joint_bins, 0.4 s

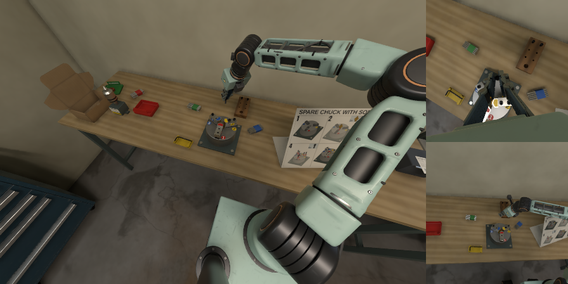R joints 29 58 85 103 -74 58 34, 556 270 1051, 33 26 -91, 65 -76 1, 12. Torso joints 393. Base. Camera -13 156 1516, 52 17 -84, 31 -95 0

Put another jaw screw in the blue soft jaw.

133 126 136 164 119 114 135 1 128 128 128 128
